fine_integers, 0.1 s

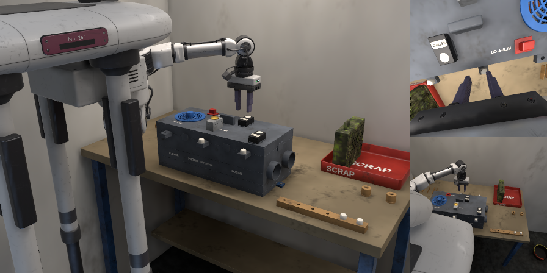R 775 -1 190, 0 0 -100, -8 100 0, 34. Base. Camera -447 -881 670, 70 61 -37, 65 -76 -2
77467,-130,18972,1242,-31390,-19,3411,0,0,0

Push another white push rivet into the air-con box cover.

75700,-4687,20635,1217,-31374,-25,3411,-7,7,0
